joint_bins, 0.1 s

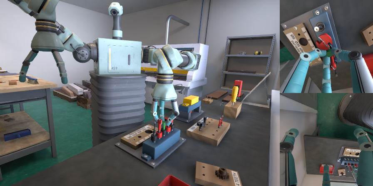R joints -18 133 15 118 -77 78 101, 382 -357 272, 0 0 -100, 0 100 0, 142, tips 0 -82 147, 71 41 147, -71 41 147. L joints 85 11 -86 78 -133 113 63, 546 11 115, 0 1 -100, 83 55 1, 10, tips 0 21 146, 8 -3 145, -9 -4 145. Torso joints 399. Base. Camera 994 -314 345, -87 44 -22, 44 90 3

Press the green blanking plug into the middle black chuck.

128 128 128 128 128 128 128 255 128 128 128 128 128 128 128 128 128 128 128 128 128 128 128 128 0 128 128 128 128 128 128 128 128 128 128 128 128 128
